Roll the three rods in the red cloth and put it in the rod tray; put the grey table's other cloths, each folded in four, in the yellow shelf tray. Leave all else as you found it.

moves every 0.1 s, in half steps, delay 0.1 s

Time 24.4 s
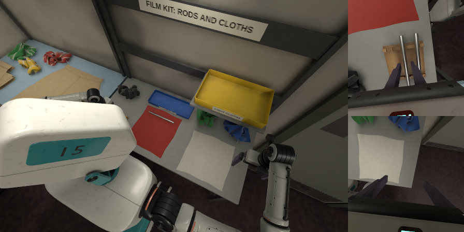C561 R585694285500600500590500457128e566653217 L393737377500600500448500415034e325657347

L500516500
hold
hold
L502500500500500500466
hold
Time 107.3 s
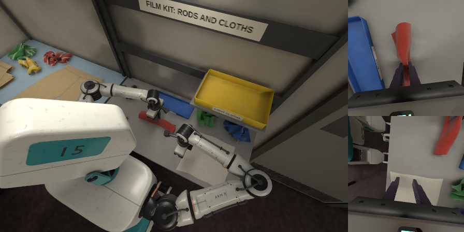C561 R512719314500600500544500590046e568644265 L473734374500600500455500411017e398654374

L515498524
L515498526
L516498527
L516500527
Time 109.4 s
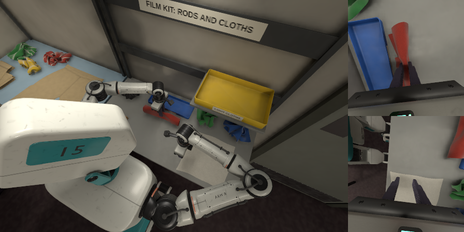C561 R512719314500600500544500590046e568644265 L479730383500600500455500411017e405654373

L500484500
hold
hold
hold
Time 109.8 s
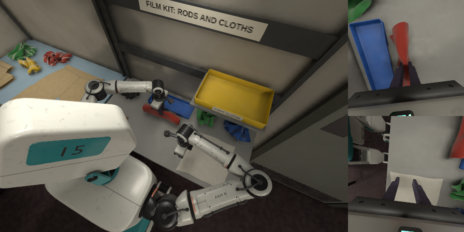C561 R512719314500600500544500590046e568644265 L479728384500600500455500411017e405652373

hold
hold
hold
hold
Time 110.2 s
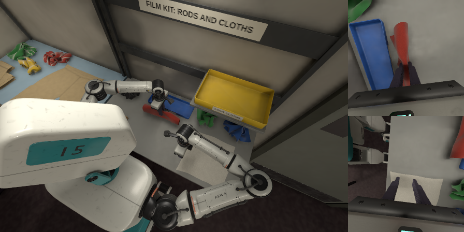C561 R512719314500600500544500590046e568644265 L479728384500600500455500411017e405652373

L506486509502500500500
L510474520504500499500
L513474526504500499500
L513482526504500497500
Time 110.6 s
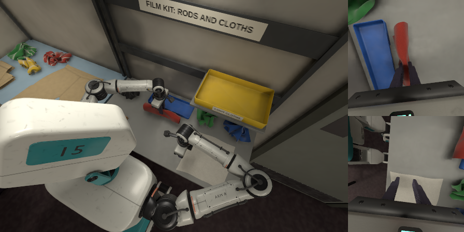C561 R512719314500600500544500590046e568644265 L480725386500600501455501411017e406651372

L515490526505500497500
L516496527505500497500
L516498529506500499500
L516500531
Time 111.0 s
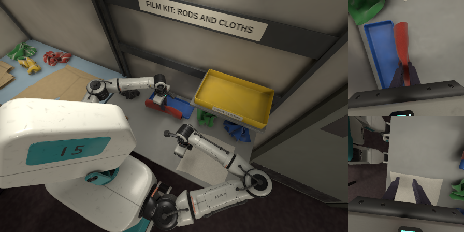C561 R512719314500600500544500590046e568644265 L483723391502600504455505411017e409651371

L516500531504500497500
L516500531505500497500
L516500529505500497500
L516500527505500497500
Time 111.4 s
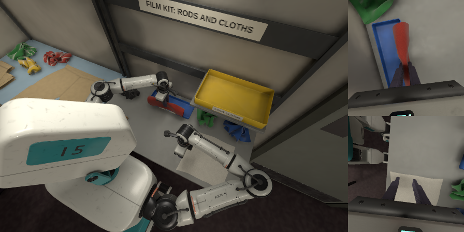C561 R512719314500600500544500590046e568644265 L487723398503600507455508411017e414651370

L515500526505500497500
L513502522
L510504518504500499500
L507506517
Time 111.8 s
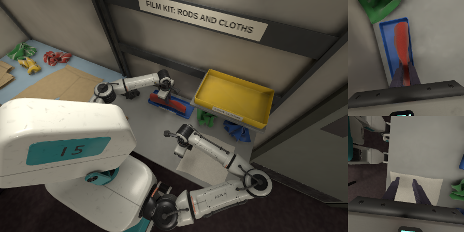C561 R511719314500600500544500590046e568644265 L490723404505599510456511411017e418652368

L507510513
L507514513502500498500
L507516513
L507514513502500500500
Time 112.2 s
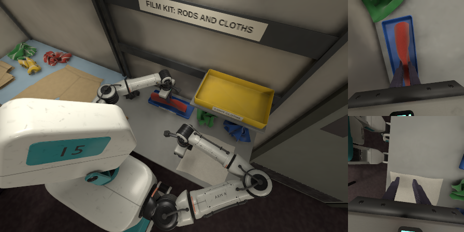C561 R512719314500600500544500590046e568644265 L492726407506599512456513411017e420654367

L507512513504500499500
L507510515
L507510515504500497500
L509510515
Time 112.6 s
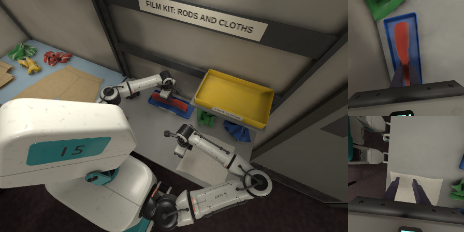C561 R512719314500600500544500590046e568644265 L493729410506599513456515411017e423656365

L507510517504500499500
L507508515504500499500
L504504509
hold
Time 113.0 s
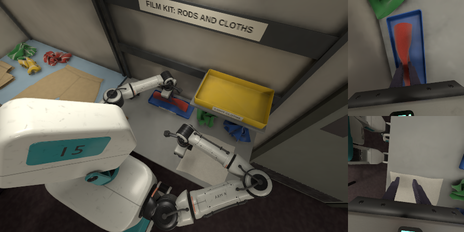C561 R512719314500600500544500590046e568644265 L495731413507599515456517412017e426658363

hold
hold
hold
hold
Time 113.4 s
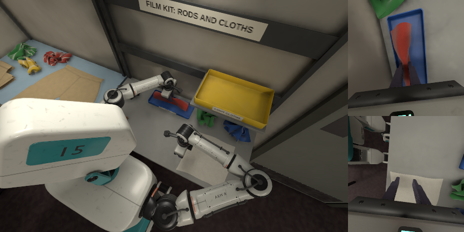C561 R512719314500600500544500590046e568644265 L495731414507598516456517412017e427658363

hold
L500500500
L500506500
L500510498
L499510496
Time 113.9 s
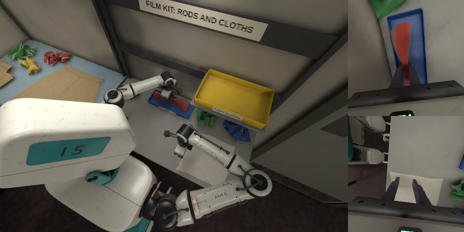C561 R512719314500600500544500590046e568644265 L495732414507598516456517412017e427659363

L497510496
L497510496
L497512496498500498500
L497512496
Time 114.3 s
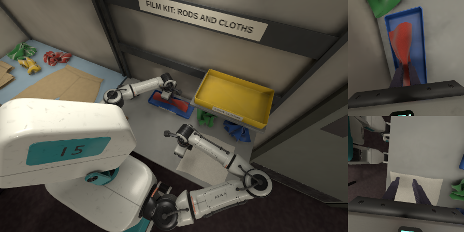C561 R512719314500600500544500590046e568644265 L495734413508598516456518412017e426660364

L497510495500500500500
L499508494
L499508494
L497508495
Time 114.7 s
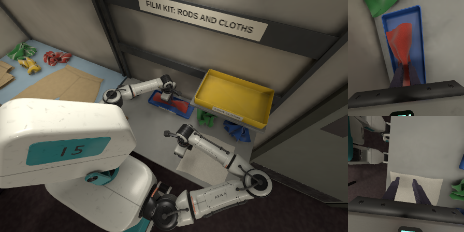C561 R512719314500600500544500590046e568644265 L494737412508598515456517412017e424661365

L497508495
L496508493
L496508493
L496508493
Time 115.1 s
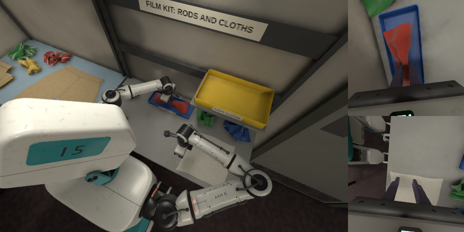C561 R512719314500600500544500590046e568644265 L494739410508598515456517412017e422661366

L495506495
hold
L500502498
hold
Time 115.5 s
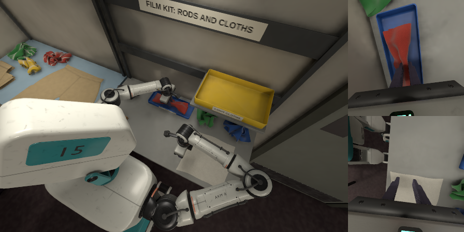C561 R512719314500600500544500590046e568644265 L493739410508598516456517412017e421661366

hold
hold
hold
hold
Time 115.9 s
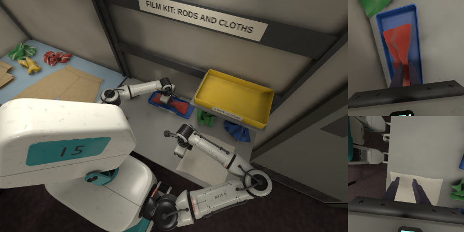C561 R511719314500600500544500590046e568644265 L493739409508598516456517412017e421661366

hold
hold
hold
hold
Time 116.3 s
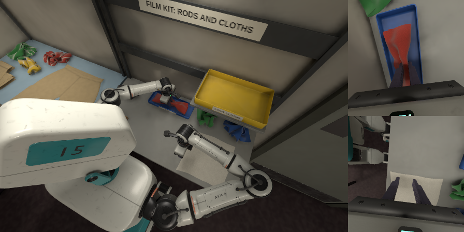C561 R511719314500600500544500590046e568644265 L493739409508598516456517412017e421661366

L500502500500500500504
L498502498500500500510
L495506497498500500507
L498498500498500500505
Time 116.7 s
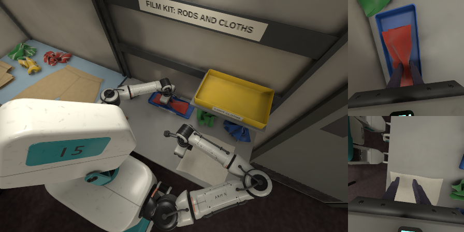C561 R512719314500600500544500590046e568644265 L493740409508598516456518412027e420661367

hold
hold
hold
L500498500500500500508
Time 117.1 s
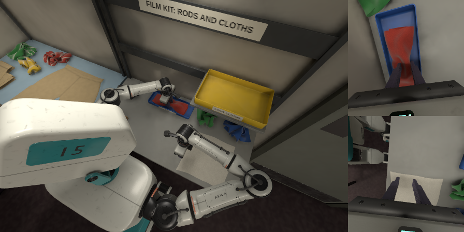C561 R512719314500600500544500590046e568644265 L493739409508599515456517412032e420661367

hold
L500496500
L500488500
L498480498
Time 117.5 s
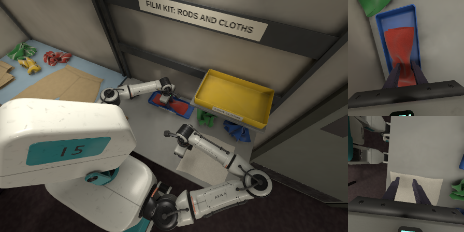C561 R512719314500600500544500590046e568644265 L493739409508599515456517412040e420661367

L498470498
L497464496
L495462497
L493464495
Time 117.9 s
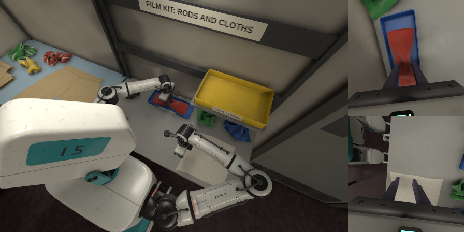C561 R512719314500600500544500590046e568644265 L492732408508599515456517412040e419658368

L487470496
L481472498496500501500
L469476498
L459476500496500503500
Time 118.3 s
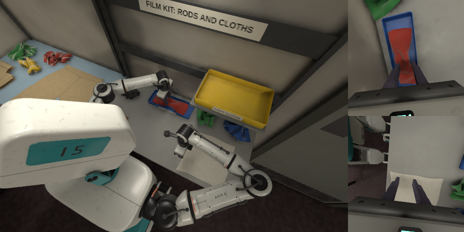C561 R512719314500600500544500590046e568644265 L489725408508599514456516412040e415654369

L447476502496500503500
L438478504496500503500e444476515
L428478506496500503500
L420480508495500503500
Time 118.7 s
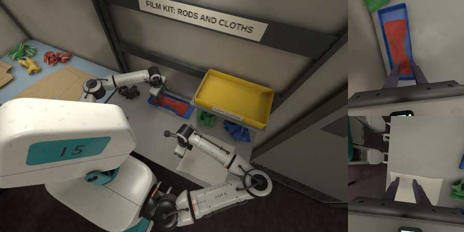C561 R512719314500600500544500590046e568644265 L476720409506599512456514411040e404649373

L412482507
L404482509496500501500
L398484508495500503500
L402486507
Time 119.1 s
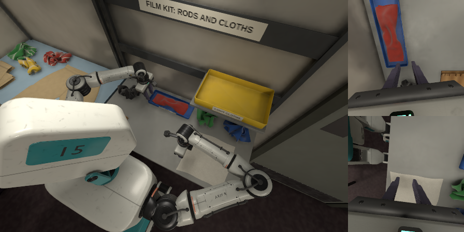C561 R512719314500600500544500590046e568644265 L456716410505599510455511411040e386646375

L440492506
L478498502
hold
hold
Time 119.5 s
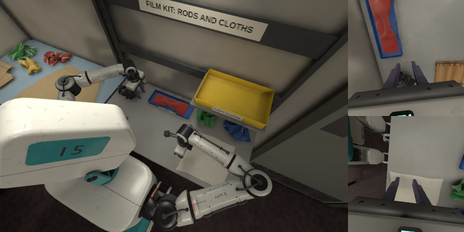C561 R512719314500600500544500590046e568644265 L445714411504600508455509411040e374646374

R520500488 L513500465496500501500
R540502474 L527500429496500499500
R547502468 L534500414495500497500
R543502471 L532502416495500497503
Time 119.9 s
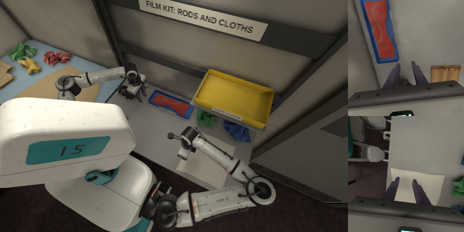C561 R517719311500600500544500590046e569646259 L449714401504600506455508411040e375646374

R542504473 L533506418494500499500
R543506471 L535506418494500499500
R543506471 L537506419493500497500e523494502
R539504472 L537506421493500497500
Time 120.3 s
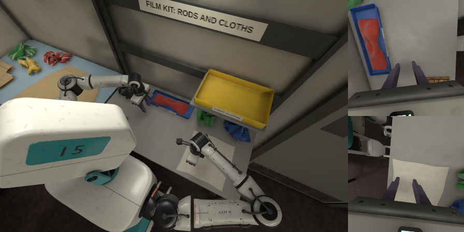C561 R527720304500600500544500590046e571649245 L456715383506600502456505411043e377646374

R539506472 L537506421493500497500
R539506472 L537508421
R538506474 L540508423495500497503
R538506474 L542508422493500497500
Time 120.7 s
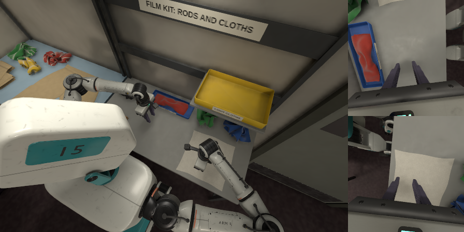C561 R535721298500600500544500590046e570652233 L465717366507600499456503410043e384645375

R536508475 L542510424493500497500
R536508475 L542510426493500497500
R536508475 L546510425
R535508473 L550510423497500496500
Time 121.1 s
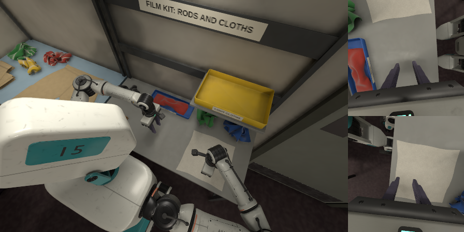C561 R543723292500600500544500590046e568655223 L474719349509599495456499410046e394646374

R535508473 L553512418497500495500e564500485
R533510473 L557516417497500495500
R533510471 L559518417
R533512471 L559518417497500495500
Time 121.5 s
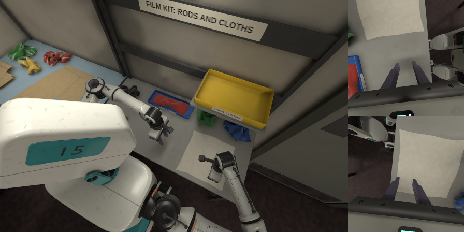C561 R550725286500600500544500590046e564657214 L486722331512599493456499410046e409646371

R533512473 L558518421
R530514476500502500500 L557520427497500495500
R528516478e483514477 L554522432499500494500
R524516479 L549522439499500494500
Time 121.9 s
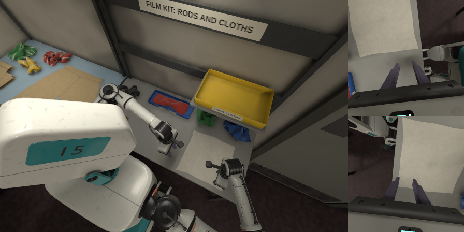C561 R557728280499600500545500589046e560659206 L499727314514599492456499410046e426649363

R521516484 L541522451497502495500
R518518486 L535522462497502495500
R516520489 L529524472
R513524491 L524526477
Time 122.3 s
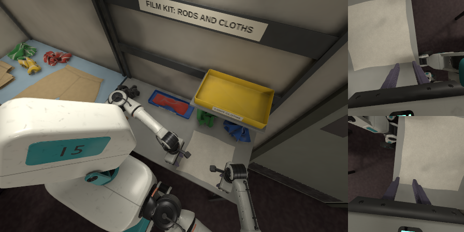C561 R562732277500600500545500589046e558661202 L507732304517598490455499411046e436653356

R509528494 L519528484
R507528496 L514526489
R504518497 L507516495
hold
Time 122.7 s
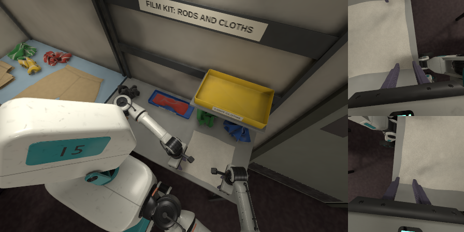C561 R564738276500600500545501589046e557661202 L511737301518598490455499411046e440657352

hold
hold
R502510502 L502510500
R502520500 L502520498500498498500
R500526500 L502526498
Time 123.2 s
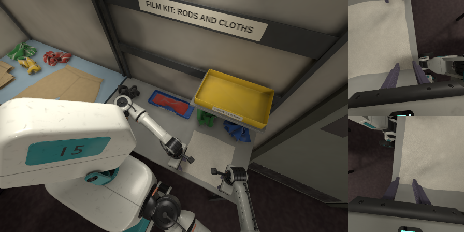C561 R564739276500600500545500589046e558661202 L511738301518598490455499411046e440658352

R500524500 L502522498502500500500
R500514500 L502514500
hold
R500500500
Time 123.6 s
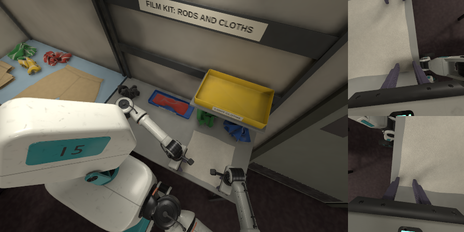C561 R564743276500600500545500589046e558660203 L512743300519598491456500410046e441660351

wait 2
R500502500 L500502498
R500504500 L500504498
L502506498
R500502500 L502508500
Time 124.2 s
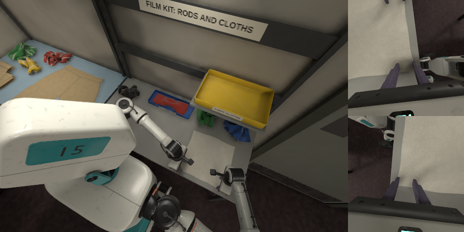C561 R564744276500600500545500589046e558660203 L512743300519598491456500410046e441660351

R500504500 L500510500
R500504500500498500494 L500510500500500500494
L500508502
R500506502500500500490 L500508502500500500490
R503504504500500500490 L503506504
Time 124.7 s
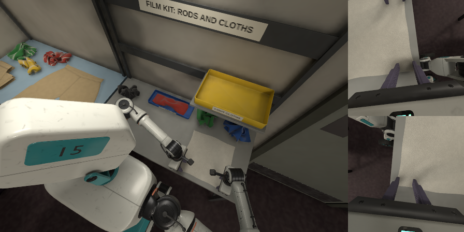C561 R564744276500600500544500590046e558660203 L512743300519598491456500410046e441660351

R502504502500500500492 L503506504500500500490
R503506504 L501508506500500500492
R503506504500500500490 L501508506500500500490
R503504504
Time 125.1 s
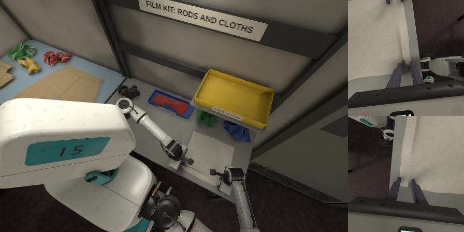C561 R564744276501600500544500590036e559660203 L512743301519598490455500411028e441660351

R501504504500500500490 L501508504500498500495
R500506502500500500490 L501506506
R500506502500500500490 L501506506500500502494
R502506502500500500495 L501508506
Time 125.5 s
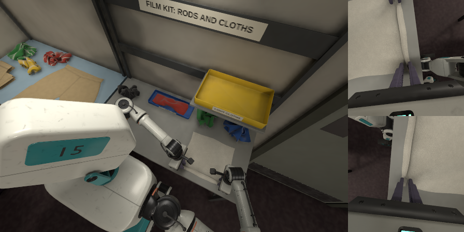C561 R565744277501600500544500590017e559660204 L512743301520598490456500410017e441660352

R503506504500500500493 L501508504500500500494
R503504504500500500494 L503508505502500500494
R503506504 L502508508
R502506502500500502495
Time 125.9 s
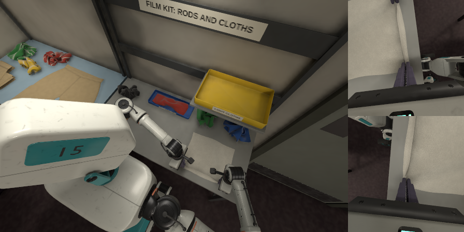C561 R565744277501600500544500590004e559660204 L512743301519598490456500410004e441661351

L501506506
hold
L501508504
hold
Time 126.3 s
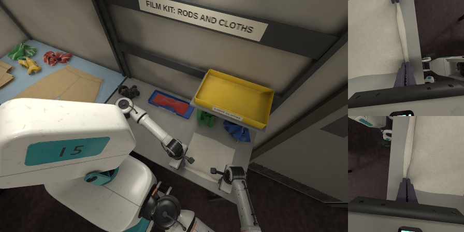C561 R565744278500600500544500590002e559660205 L513743302519598491456500410003e441660351

hold
R502504502
R502502500 L501506504500500500500
R500490498 L498494502497500496500
R499476496 L498480498496500493500
R497458495 L497462496496500491495
R495450493 L495452497496500491500
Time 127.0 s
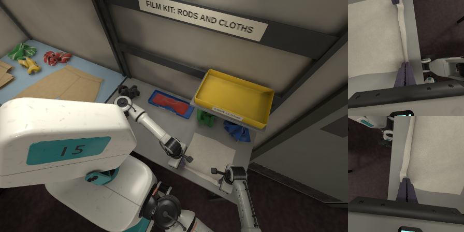C561 R565740277500600500544500590002e559660203 L512740302523597489456500410002e439660353

R497452496 L498452498496500493500
R500456500 L500456500497500495500
R503458504 L502458502497500495500
R503460504 L503460504497500495500
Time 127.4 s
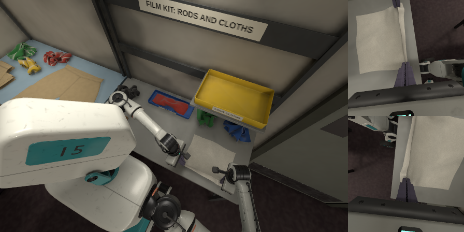C561 R564729276500600500544500590002e557660201 L512730301528595486456500410002e435655357

R500476502 L500476502
R500492502500502498500 L500492502
hold
R500502500500500500500
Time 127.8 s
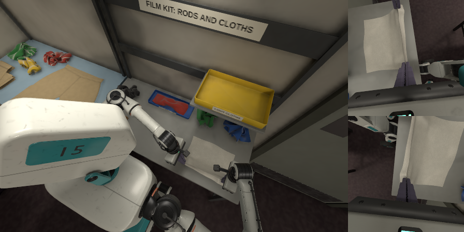C561 R565725277501600500545500589002e558660202 L512725302530594485456500410002e433653358

hold
R503498505500500502500 L503498505
R512492520503500505500 L512492520498500498500
R518488531504500509500 L519486535497500496500
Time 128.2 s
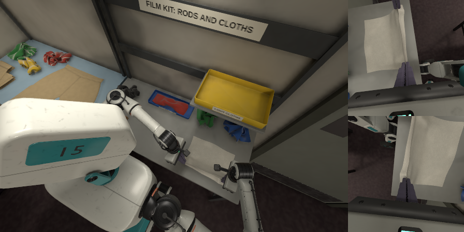C561 R565725278499600500545500589002e558660202 L513725303530594485456500410002e433653358

R519490535504500511500 L522488538497500495500
R521494535506498511500 L524492538
R521496535506498509500 L524496536499500496500
R522500536506500509500 L522500536499500496500
